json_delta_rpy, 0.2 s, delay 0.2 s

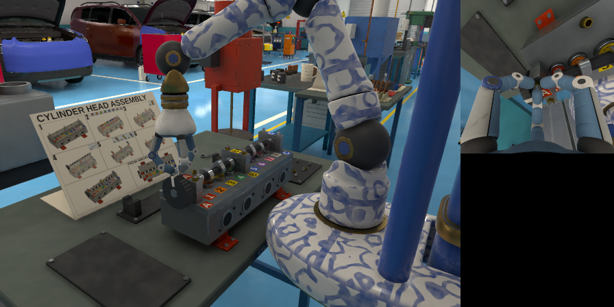R 405 196 179, -10 11 -99, -87 -49 3, 11, tips 0 -13 133, 12 7 133, -12 7 134. Base. Camera -86 712 507, 52 -77 -37, -82 -57 2

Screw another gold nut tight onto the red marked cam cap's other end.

{"arm": {"position": {"x": 0.3, "y": 0.3, "z": 0.1}, "rotation": {"roll": -0.3, "pitch": 0.4, "yaw": -3.2}, "grip": 0.00, "thumb": {"thumb_x": 0.0, "thumb_y": 2.7, "thumb_z": -1.7}, "index": {"index_x": -3.7, "index_y": -2.3, "index_z": -3.4}, "middle": {"middle_x": 3.0, "middle_y": -1.6, "middle_z": -2.8}}}
